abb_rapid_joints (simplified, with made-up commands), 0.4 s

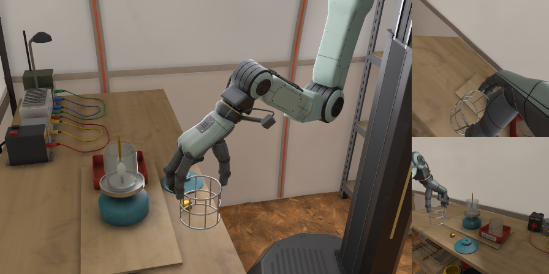R joints -47 7 114 -12 -85 17, 451 368 152, 0 0 -100, 89 46 0, 92, tips 19 1 149, 31 112 151, 8 112 150, -13 50 68. Torso joints 655. Base. Camera 406 1183 698, 4 -89 -46, -100 -6 2
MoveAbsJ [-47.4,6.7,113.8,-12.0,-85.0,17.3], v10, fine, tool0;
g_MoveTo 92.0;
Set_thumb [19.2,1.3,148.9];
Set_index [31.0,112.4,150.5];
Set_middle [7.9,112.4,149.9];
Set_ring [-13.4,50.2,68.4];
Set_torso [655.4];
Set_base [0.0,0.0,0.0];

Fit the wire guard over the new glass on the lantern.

MoveAbsJ [-46.1,14.9,121.5,-11.4,-100.6,13.1], v300, fine, tool0;
g_MoveTo 77.4;
Set_thumb [19.3,8.2,149.5];
Set_index [30.7,108.8,151.0];
Set_middle [7.9,109.6,149.9];
Set_ring [-13.3,51.5,67.2];
Set_base [-0.2,0.0,0.0];
